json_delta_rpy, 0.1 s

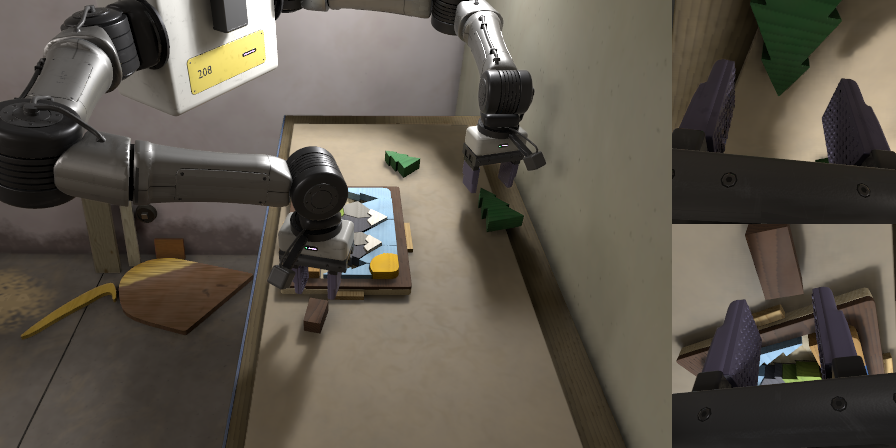R 526 -280 73, 0 0 -100, -92 -38 0, 38. L 607 127 69, 0 -1 -100, -63 -78 0, 61. Base. Camera 915 -758 653, -47 64 -61, 80 60 0

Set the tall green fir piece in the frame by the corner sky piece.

{"left": {"position": {"x": 6.1, "y": -4.5, "z": -2.2}}}
